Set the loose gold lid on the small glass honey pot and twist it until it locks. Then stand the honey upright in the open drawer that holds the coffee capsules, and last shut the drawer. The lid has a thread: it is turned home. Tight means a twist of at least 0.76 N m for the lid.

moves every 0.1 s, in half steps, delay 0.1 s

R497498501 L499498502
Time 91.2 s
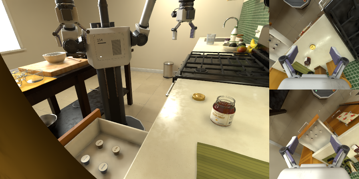C525 R438518400500600500594500533096e413439471 L562523442500600500594500533096e538441513

L500504496497500498500
L505516484491502495500
R498500503 L516534465484504488500
L527554446475504483500
L540562435468504475500
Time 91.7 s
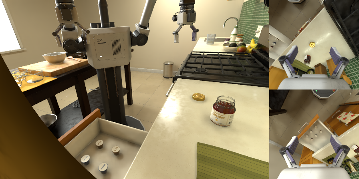C525 R438518400500600500594500533096e413439471 L565528438505600493595498532096e539442511

L553558436469502466500
L561546439469502461500
L559534442469500461500
L541532438466504471500
L514540429464512486500
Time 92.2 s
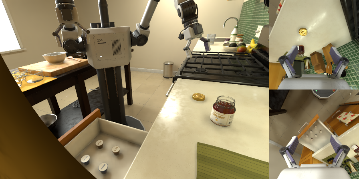C525 R438518400500600500594500533096e413439471 L579541422531590469592480533096e542447502

L488554421465520500500
L472562417469524510500
L475560409471526511500
L488550402470526508500
L503536395467524504500
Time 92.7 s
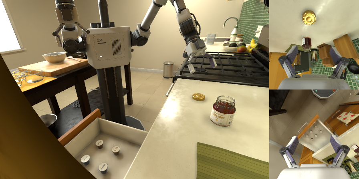C525 R438518400500600500594500533096e413439471 L576555401521579442597489521096e546456489

L516522393467522501500
L516512401469520501500
L509508417476520505500
L501508438484520507500
L496512456493520508500
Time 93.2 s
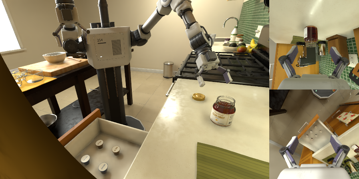C525 R438518400500600500594500533096e413439471 L578561377507565424600495505096e551472475

L495512469499516506500
L495510481501510505500
L496506491
L497502498499502502500
hold
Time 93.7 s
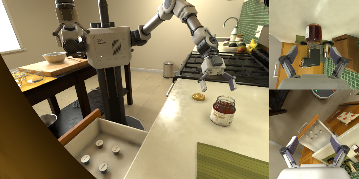C525 R438518400500600500594500533096e413439471 L578564371496564424600500495096e554480470

L499498502
hold
hold
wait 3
L495496504
L494496506
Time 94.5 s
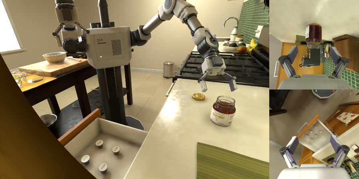C525 R438518400500600500594500533096e413439471 L578564371496564423600500495096e554481470

hold
hold
hold
L496504495
L495512485
L494526471
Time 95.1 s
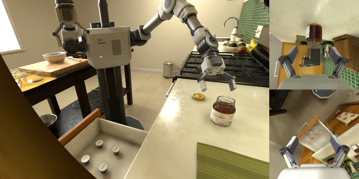C525 R438518400500600500594500533096e413439471 L578564371496564423600500495096e554481470

L494534459
L493542452501500498500
L493540452
L495534458
L496526467
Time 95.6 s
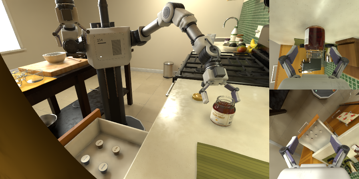C525 R438518400500600500594500533096e413439471 L576573360496565424600500494096e551493461

L497516482
L498508492
hold
L497498501
hold
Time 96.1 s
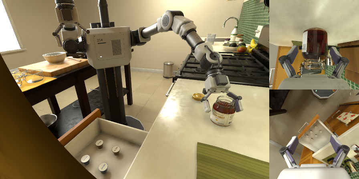C525 R438518400500600500594500533096e413439471 L576577355496565424600500494096e550501458

hold
hold
L498498503500500500460
L498498503500500500460
L498498503500500500460
L496498502500500500479
